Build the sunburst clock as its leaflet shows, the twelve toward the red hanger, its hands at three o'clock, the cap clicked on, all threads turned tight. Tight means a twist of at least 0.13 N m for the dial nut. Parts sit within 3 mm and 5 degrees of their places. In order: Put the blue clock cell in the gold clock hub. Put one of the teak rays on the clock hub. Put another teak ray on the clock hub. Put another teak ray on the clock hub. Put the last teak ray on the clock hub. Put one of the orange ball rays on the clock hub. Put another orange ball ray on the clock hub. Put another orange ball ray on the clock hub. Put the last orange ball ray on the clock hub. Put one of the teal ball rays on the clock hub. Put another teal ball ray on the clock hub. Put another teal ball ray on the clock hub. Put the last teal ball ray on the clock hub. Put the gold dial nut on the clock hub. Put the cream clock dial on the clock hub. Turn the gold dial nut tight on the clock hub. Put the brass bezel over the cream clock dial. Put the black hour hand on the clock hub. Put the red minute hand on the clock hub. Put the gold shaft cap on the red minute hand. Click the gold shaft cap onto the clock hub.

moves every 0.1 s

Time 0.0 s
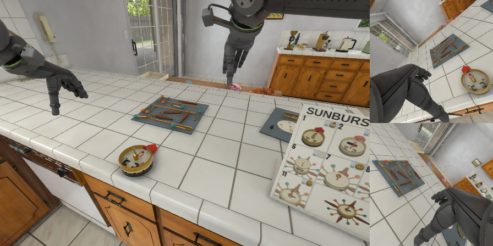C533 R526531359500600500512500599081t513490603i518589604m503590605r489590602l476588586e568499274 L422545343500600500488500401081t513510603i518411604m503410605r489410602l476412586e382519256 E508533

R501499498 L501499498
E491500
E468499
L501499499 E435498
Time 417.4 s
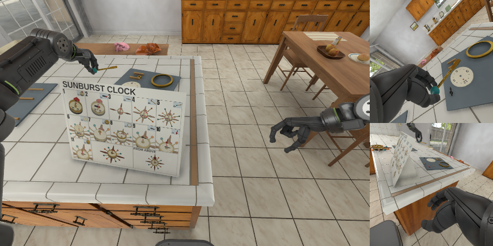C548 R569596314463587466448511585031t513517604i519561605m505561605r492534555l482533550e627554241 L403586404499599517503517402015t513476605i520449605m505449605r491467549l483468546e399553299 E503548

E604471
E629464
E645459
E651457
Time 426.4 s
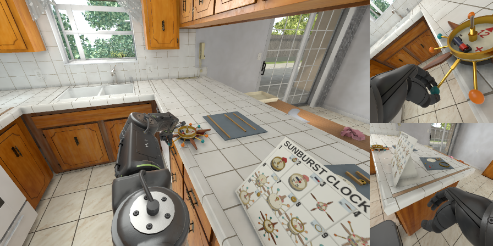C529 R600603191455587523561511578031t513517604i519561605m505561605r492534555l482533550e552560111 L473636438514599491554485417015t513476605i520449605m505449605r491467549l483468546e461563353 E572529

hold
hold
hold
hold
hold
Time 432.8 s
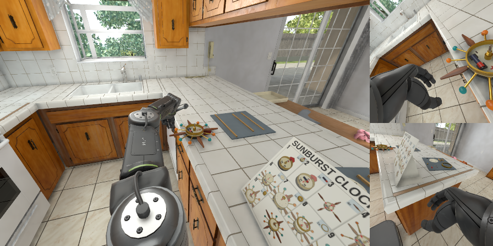C529 R600602190455587522561511578031t513517604i519561605m505561605r492534555l482533550e552560109 L476614443513599491554485417033t512484605i520439605m505438606r492466556l482467550e465561352 E572529

B488450556
B488444564
B487439570
B487436573
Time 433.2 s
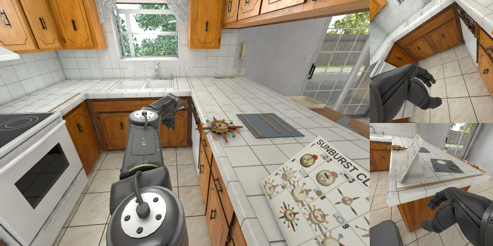C529 R600603191455587523562511578031t513517604i519561605m505561605r492534555l482533550e553560111 L476613444514599491554485417033t512484605i520439605m505438606r492466556l482467550e465561354 E572529

L500499499 B487435574
B487437572
B487440568
B488445562
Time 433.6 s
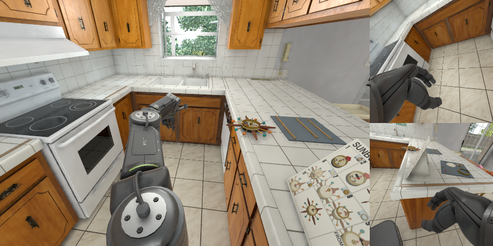C529 R600603191455587523562511578031t513517604i519561605m505561605r492534555l482533550e556560110 L476613444514599491554485417033t512484605i520439605m505438606r492466556l482467550e463561351 E572529

B489453555
B491462545
B493471533
B496481521
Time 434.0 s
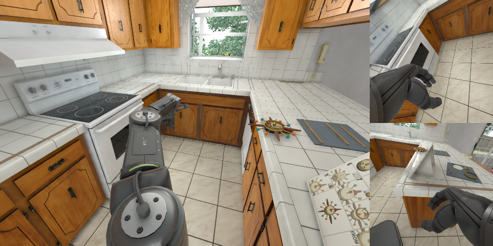C528 R600603191455587523561511578031t513517604i519561605m505561605r492534555l482533550e554560112 L476613445514599492554485417033t512484605i520439605m505438606r492466556l482467550e464561354 E572529

B498492509
B501495507
B503488513
B506478524
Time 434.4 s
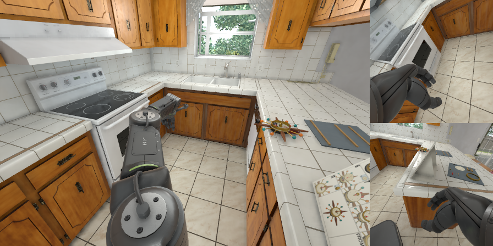C529 R600602191456587522561511578031t513517604i519561605m505561605r492534555l482533550e553560109 L476614444514599491554485417033t512484605i520439605m505438606r492466556l482467550e466561353 E572529

B509469535
B512461544
B514454552
B516448559
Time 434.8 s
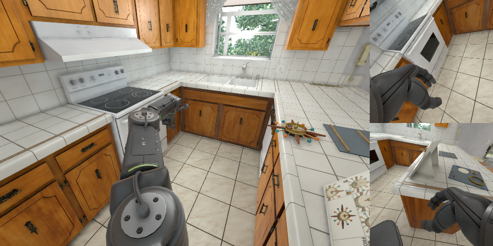C529 R601603190456587523562511578031t513517604i519561605m505561605r492534555l482533550e557560110 L476613444514599491554485417033t512484605i520439605m505438606r492466556l482467550e464561351 E572529

B518443565
B519439570
B520436573
B521435575
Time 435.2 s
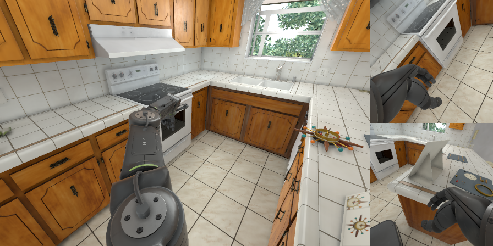C529 R600602191455587523561511578031t513517604i519561605m505561605r492534555l482533550e553560111 L476614444514599491554485417033t512484605i520439605m505438606r492466556l482467550e466561354 E572529

B522435575
B521436574
B520438571
B518442566
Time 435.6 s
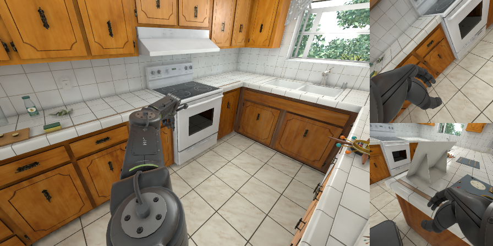C529 R600603191455587523561511578031t513517604i519561605m505561605r492534555l482533550e552560112 L476613444514599491554485417033t512484605i520439605m505438606r492466556l482467550e465561355 E572529

B516447560
B514452554
B512459546
B510468537
